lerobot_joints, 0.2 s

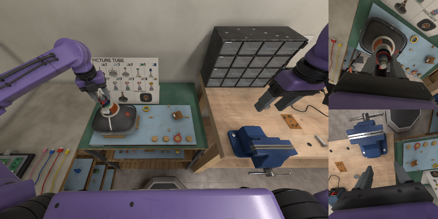R joints 155 83 58 122 -3 -151 102, 351 -348 1098, 0 0 -100, -3 100 0, 60. L joints 110 61 81 105 -39 -118 -79, 488 279 995, 0 0 -100, 31 -95 0, 42. Torso joints 695. Base. Camera 123 -1 1401, 58 -1 -81, -1 -100 0
{"right_j1.pos": 155.2, "right_j2.pos": 82.9, "right_j3.pos": 58.3, "right_j4.pos": 121.8, "right_j5.pos": -2.8, "right_j6.pos": -150.6, "right_j7.pos": 102.4, "right_grip.pos": 64, "left_j1.pos": 110.1, "left_j2.pos": 61.2, "left_j3.pos": 80.9, "left_j4.pos": 104.6, "left_j5.pos": -38.5, "left_j6.pos": -117.9, "left_j7.pos": -79.0, "left_grip.pos": 44, "t1.pos": 695.3, "forward.pos": 0.0, "left.pos": 0.0, "turn_left.pos": 0.0}

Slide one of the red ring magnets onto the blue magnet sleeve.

{"right_j1.pos": 155.2, "right_j2.pos": 82.9, "right_j3.pos": 58.3, "right_j4.pos": 121.8, "right_j5.pos": -2.8, "right_j6.pos": -150.6, "right_j7.pos": 102.5, "right_grip.pos": 64, "left_j1.pos": 108.3, "left_j2.pos": 61.4, "left_j3.pos": 82.5, "left_j4.pos": 104.7, "left_j5.pos": -39.1, "left_j6.pos": -118.4, "left_j7.pos": -90.6, "left_grip.pos": 34, "t1.pos": 695.2, "forward.pos": -0.1, "left.pos": 0.0, "turn_left.pos": 0.0}
